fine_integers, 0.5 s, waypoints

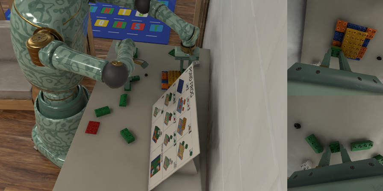R 390 -64 772, 0 0 -100, 17 -99 0, 30. L 652 62 792, 1 0 -100, -99 -11 -1, 25. Base. Camera 633 -1115 1790, -11 69 -71, 99 16 0
39006,-6360,77165,-31277,-2631,-41,2971,65224,6239,79185,-23383,20920,-136,2466,0,0,0

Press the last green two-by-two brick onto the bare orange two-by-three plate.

39023,-6372,77160,-31270,-2625,-51,2971,65074,5981,77983,-23387,20912,-149,0,7,9,5
